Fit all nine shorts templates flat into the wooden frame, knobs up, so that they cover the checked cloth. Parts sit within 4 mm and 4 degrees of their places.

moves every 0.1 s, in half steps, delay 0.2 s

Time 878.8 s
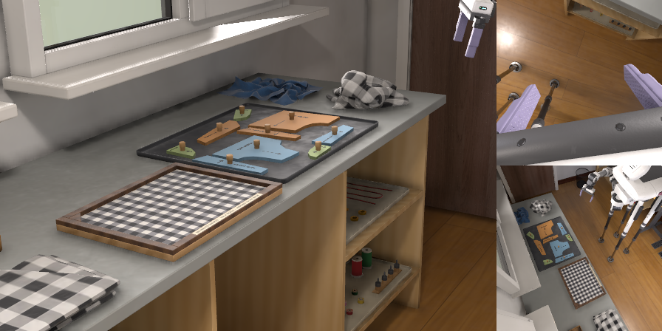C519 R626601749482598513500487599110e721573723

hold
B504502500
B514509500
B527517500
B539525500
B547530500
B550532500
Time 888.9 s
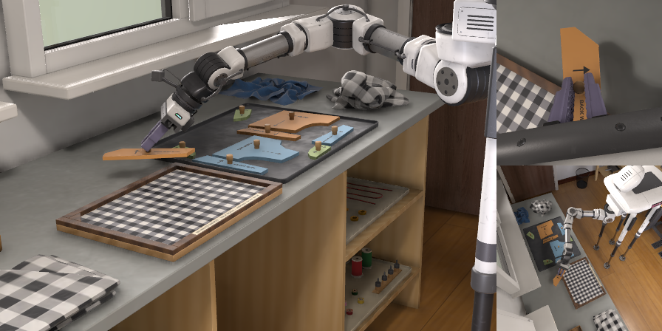C519 R434642694432572486479500598014e552587744

R475502410500442500500
R475502410500442500500
R476506412500442500500
R479508417501446502500
R483510424501450502500
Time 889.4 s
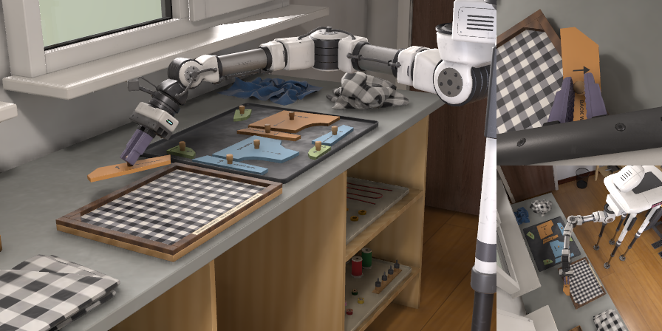C519 R427642670449572454433500574014e539601732

R486508436501458502500
R488508449500466500500
R493506465500478500500
R496504477500486500500
R497502490
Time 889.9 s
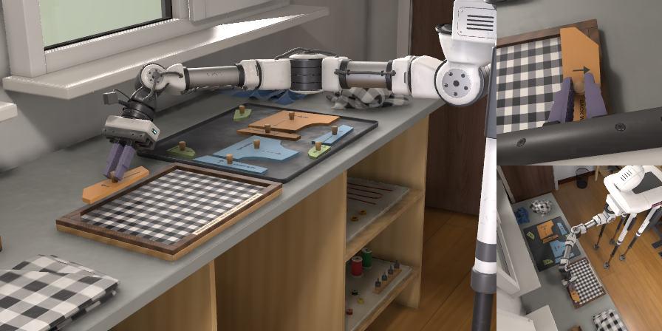C519 R423644653470572438410500544014e528606713

R498500497498498501500
hold
hold
R501504497
R500512496501500502500
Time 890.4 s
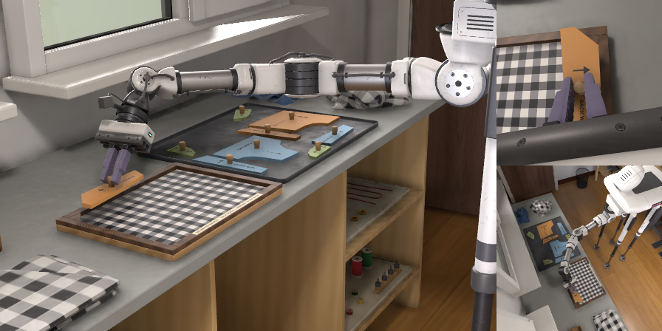C519 R423645651472572436408500540014e527606711

R499518494
R499520494
R500520496
R499520498
R500518500
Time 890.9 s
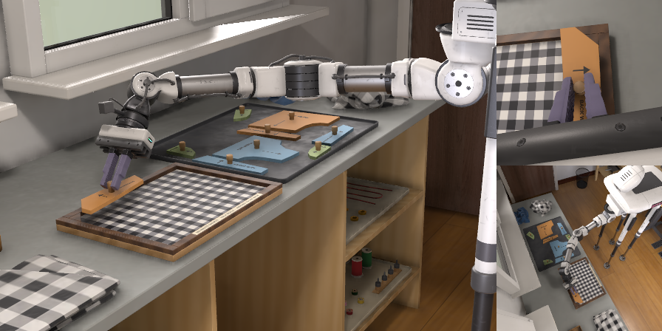C519 R422648650472572436408499540014e527609710

R500516500
R498514501
R496512500
R496510500
R498508501
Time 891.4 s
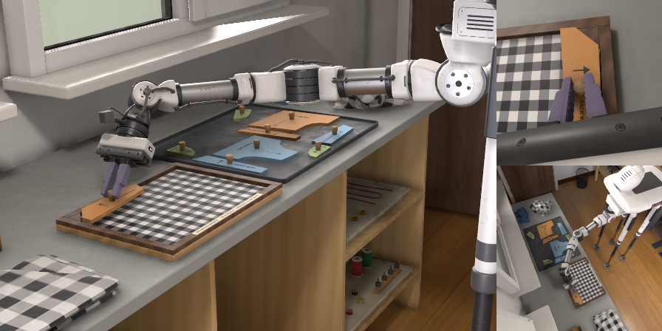C519 R422653650472572436408499540014e527611709

hold
hold
hold
R500500500500500500514
hold
hold
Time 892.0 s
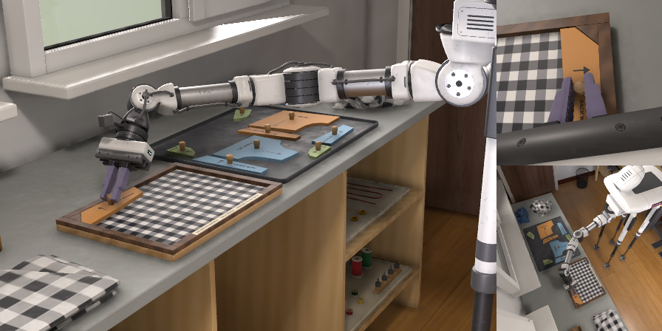C519 R422654650472572436408499540014e526611709

hold
hold
hold
R500488500
R500474500
R502460503500502500500
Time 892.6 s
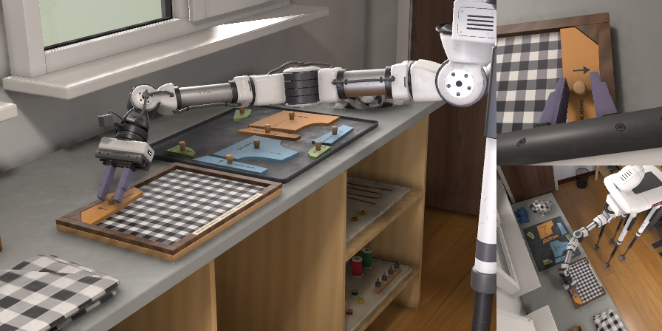C519 R422654650472572436408499540028e526611709

R508456509500506500500
R518458522503516501500
R530464535503526501500
R545474552500538500500
R558482563500546500500
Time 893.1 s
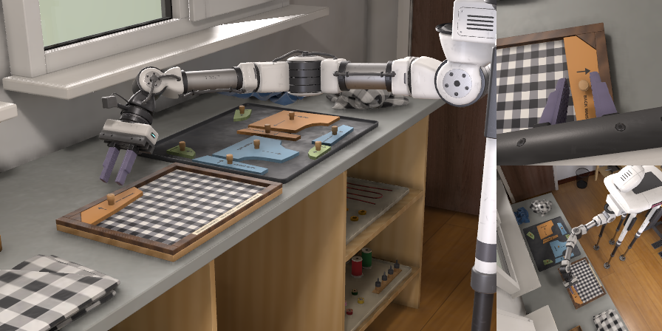C519 R425643654465572441413498550028e531605720

R568490571502554499500
R576496576501558497500
R579500579499558498500
R580500580499558498500
R580500580499560498500
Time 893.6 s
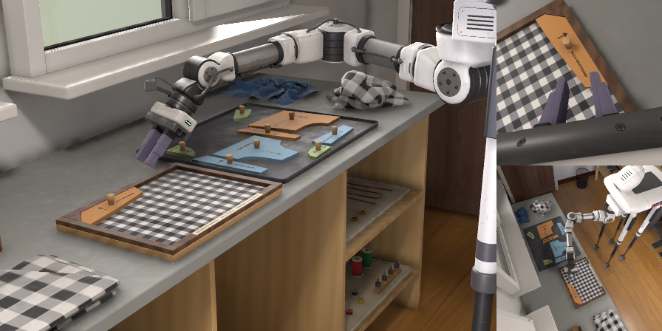C519 R443641673442573464446498584028e553587744

R579498581499562498500
R580500583499560498500
R581498582499560498500
R584500583499562498500
R584500583499562498500e551486519
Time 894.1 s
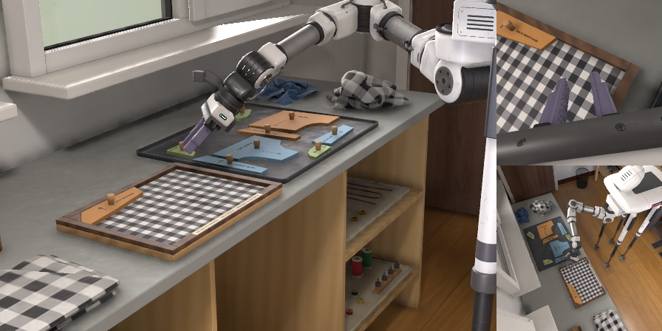C519 R465641695432573498496499600028e571576753

R585500584499562498500e548482514
R585498584499562498500e547482512
R589500582499562498500e544492511
R589500582501560497500e542522519
R590500581500560496500e542526519
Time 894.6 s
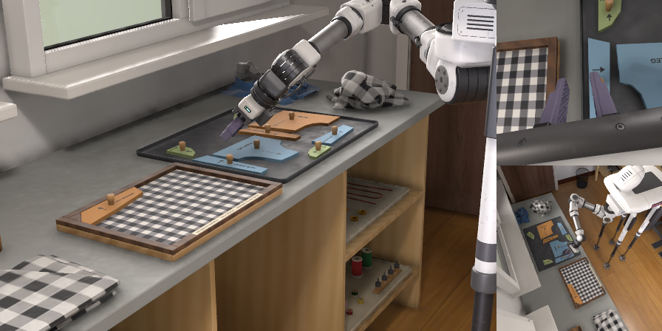C519 R488641717441574533549500587028e585572757

R592500580498562497500
R594500579499562498500
R594500579499562498500
R594500579499562498500
R593502578499562498500
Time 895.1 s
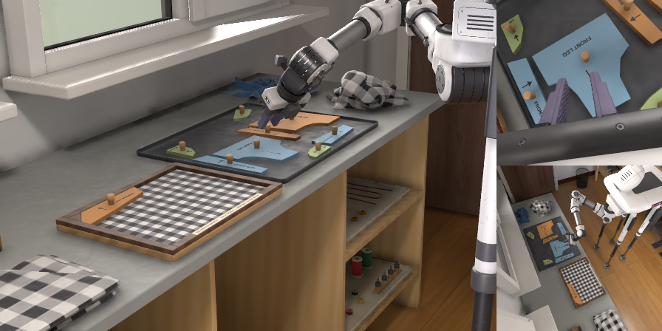C519 R511642738467575557587500550028e598575761

R594506577499562498500e548492502
R595510574496562498500e546480496
R589514568497558499500
R581520561499552498500
R568522552499544498500
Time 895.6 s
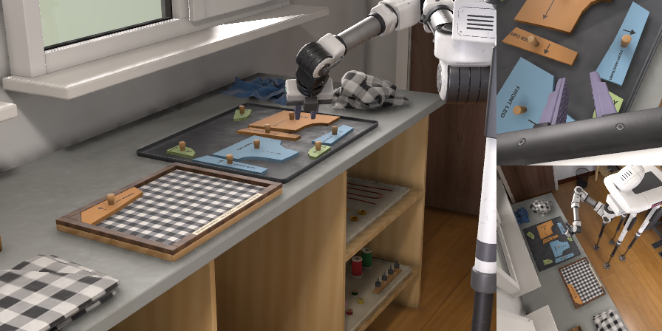C519 R536643757501576565600500497028e611573761

R556520543500536500500
R540514528500524500500
R525510518500516500500
R511506507
hold
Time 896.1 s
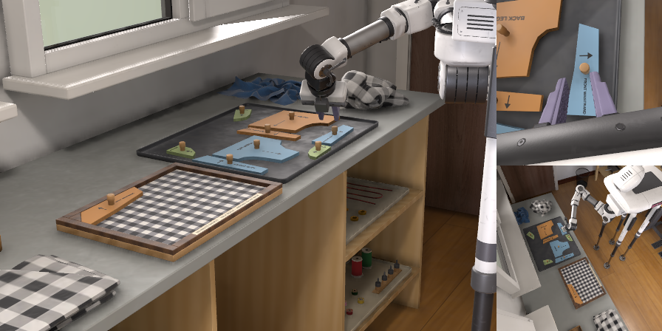C519 R549648767520576561595500469028e618576762

hold
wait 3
R497500499
hold
hold
hold
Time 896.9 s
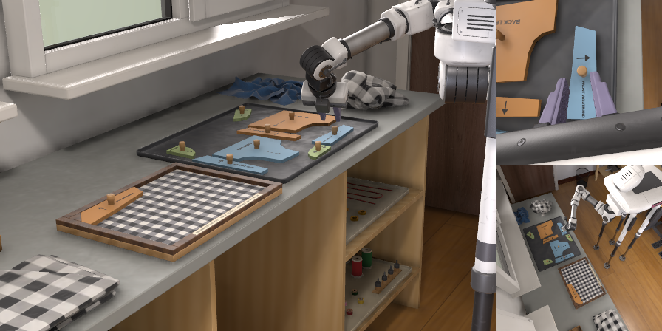C519 R549648768520576561595500468028e618576762

R508520514
R515540529
R517546532
R514538527
R509524518
R503514510
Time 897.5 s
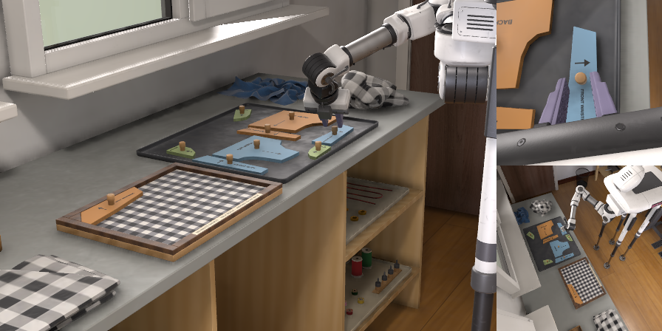C519 R551656773520577561595500468028e621580762

hold
hold
R501500502500500500472
hold
hold
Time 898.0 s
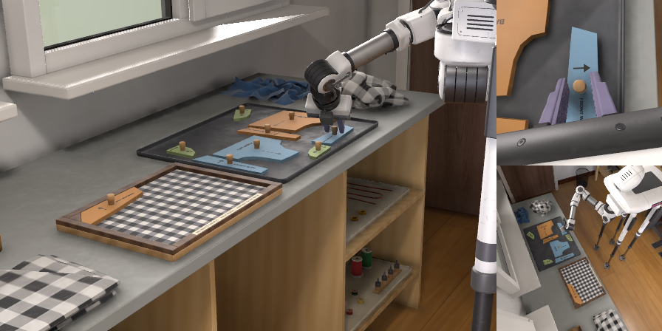C519 R552658774520577561595500468028e621581763

hold
hold
hold
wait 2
R500484500
R499466498
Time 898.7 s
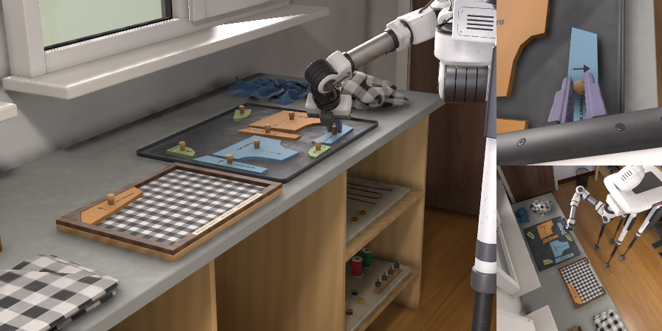C519 R552658775520577561595500468014e622581763

R496452498500498500500
R491448493499494498500
R478450487500486500500
R466458478500474500500
R449470470500462500500
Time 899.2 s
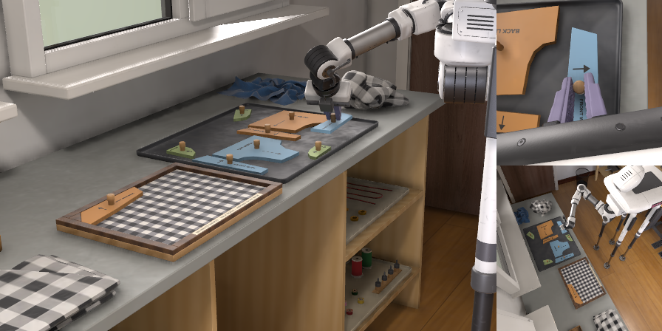C519 R550647773517577562596500473014e623575761

R437480461500452500500
R426490453500446500500
R422496451500442500500
R420500448500440500500
R421500445500440500500
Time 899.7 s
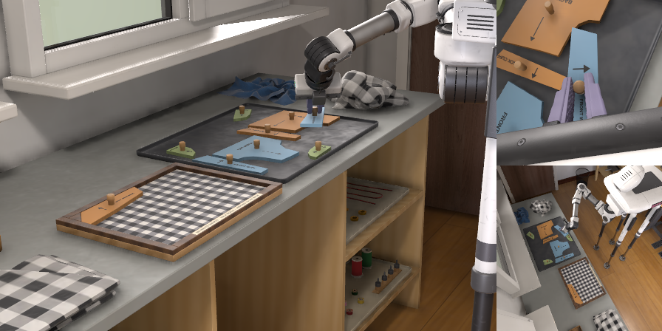C519 R533642763490577563599500516014e619572760

R421500445500440500500
R422500444498440501500
R422500444498440501500e485506502
R424500443501440502500e483506503
R423500441500440500500e479508503
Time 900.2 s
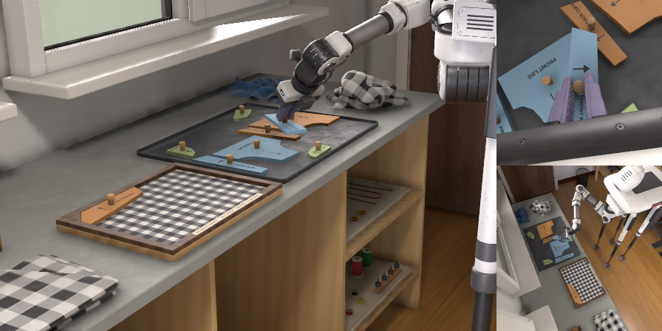C519 R513642748459577549576500565014e614573761

R426500442500440500500e476510503
R425500440498440501500e474512504
R426500442498440501500e469508502
R426502439500440500500e463504501
R429502440500440500500e457502498
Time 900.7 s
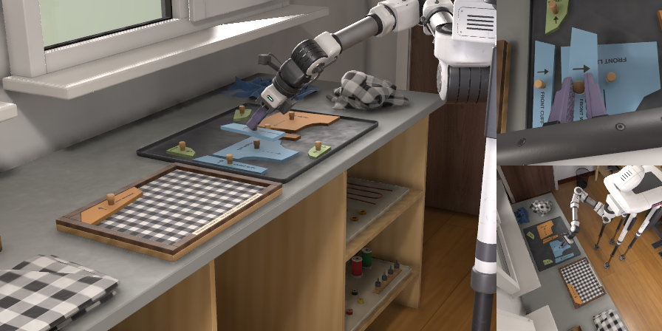C519 R493642732439577520531500595014e606575762

R431500439500440500500
R431498439500440500500
R431500439498440501500
R434502439498440501500
R435502438500438500500
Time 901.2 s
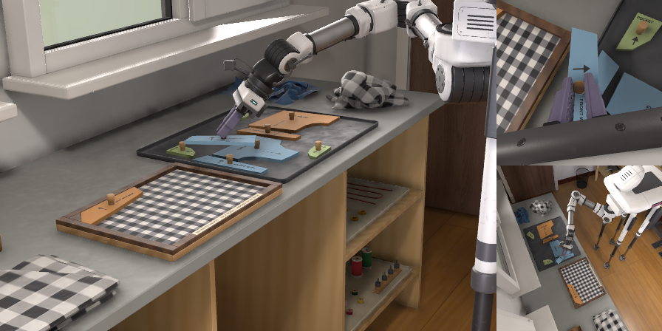C519 R475642716437577486477500597014e592578761

R437502437500438500500
R438502439500438500500
R439504441500440500500
R441508444501444502500
R447510450501448502500
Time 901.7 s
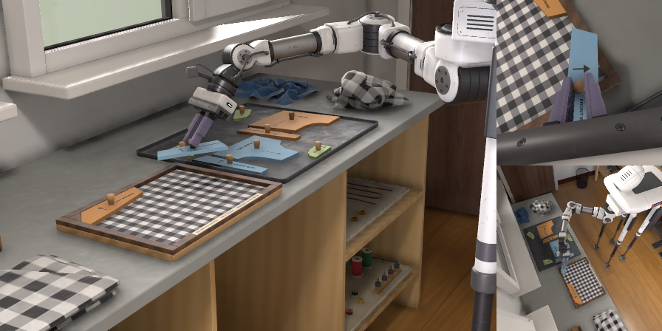C519 R458643700454577455430500571014e570595756

R457510458501456502500
R466508467498464501500
R477506477498476501500
R485504486500484500500
R493502492
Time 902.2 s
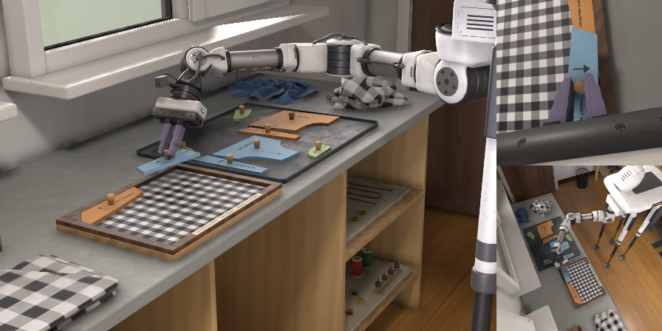C519 R447645690473576440409500541014e552604744

hold
hold
hold
R501512502
R501524502
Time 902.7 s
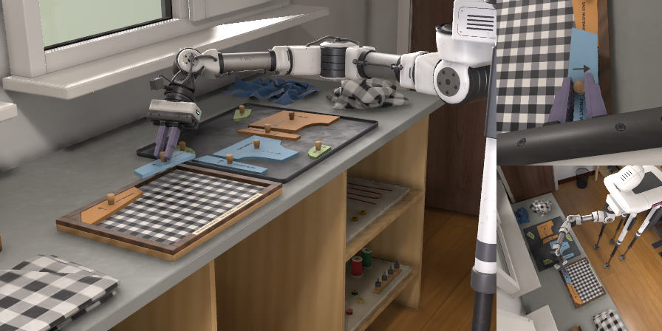C519 R447645689475576440408500538014e550604743

R500530500
R500528500
R500522500
R500516500
R498512504
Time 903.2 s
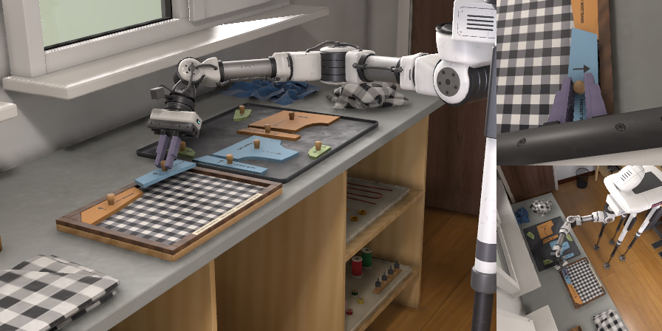C519 R447652689475576440408500538014e550607743

R496512505
R498510504
R498510501
hold
hold
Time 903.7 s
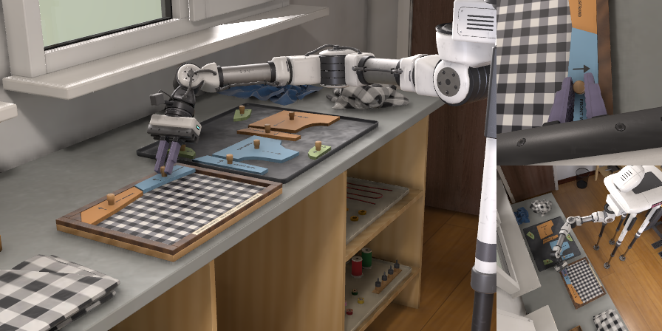C519 R446655689475576440408500538014e549609742

hold
R499500503501500502514
hold
hold
hold
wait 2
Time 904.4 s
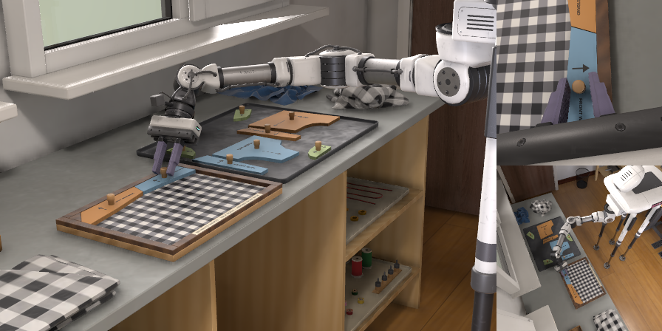C519 R446655690475576440408499538028e550609742

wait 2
R499488498
R500474500
R502462503500502500500
R505456513500506500500
R511458533500514500500
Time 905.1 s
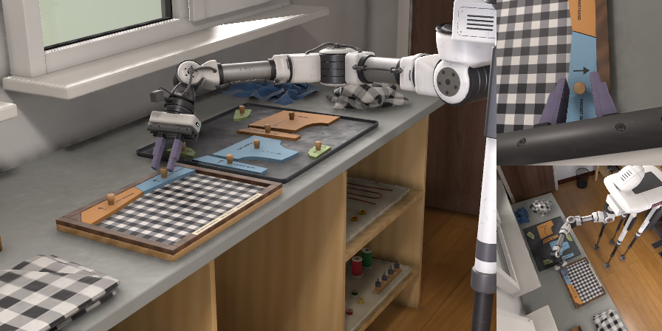C519 R446650690474576440408499539028e550607743

R517466555498524501500
R525476581498534501500
R530484598498544501500
R537492613497550499500
R540496623498554501500
